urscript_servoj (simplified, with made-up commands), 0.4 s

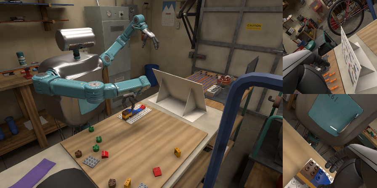R joints 95 -8 -91 57 124 -98 -103, 402 69 93, 0 -1 -100, -98 18 0, 39, tips 15 20 124, 24 74 125, 6 74 126. L joints 40 108 12 99 109 -94 12, 347 478 408, 0 0 -100, -100 0 0, 96, tips 15 12 123, 21 -106 124, 4 -106 125. Torso joints 293. Base. Camera 909 -708 657, -42 79 -45, 88 47 1
right: servoj([1.6638, -0.1337, -1.5901, 0.9973, 2.1678, -1.7059, -1.7898])
right: rq_move(150)
right: set_thumb([0.015, 0.020, 0.124])
right: set_index([0.024, 0.074, 0.125])
right: set_middle([0.006, 0.074, 0.126])
left: servoj([0.7020, 1.8879, 0.2179, 1.7225, 1.9040, -1.6433, 0.2125])
left: rq_move(0)
left: set_thumb([0.015, 0.012, 0.123])
left: set_index([0.021, -0.106, 0.124])
left: set_middle([0.004, -0.106, 0.125])
set_torso([0.293])
set_base([0.000, 0.000, 0.0000])

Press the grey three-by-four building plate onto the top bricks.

right: servoj([1.6774, -0.1192, -1.5722, 1.0217, 2.1712, -1.7064, -1.7764])
right: set_thumb([0.015, 0.019, 0.124])
right: set_middle([0.006, 0.073, 0.125])
